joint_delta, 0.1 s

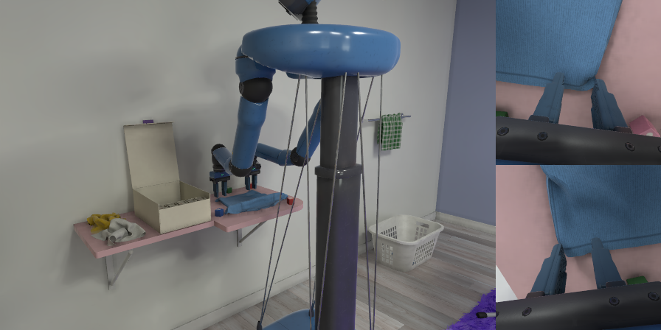R joints -10 23 77 0 -99 10, 584 -127 39, 0 0 -100, 0 100 0, 34. L joints -16 24 75 -1 -99 16, 580 76 38, 0 0 -100, 0 100 0, 37. Torso joints 704. Base. Camera -892 1002 556, 78 -59 -21, -60 -80 -1

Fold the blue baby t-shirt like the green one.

R500498484500518500500 L501502479500521500500 B500500500
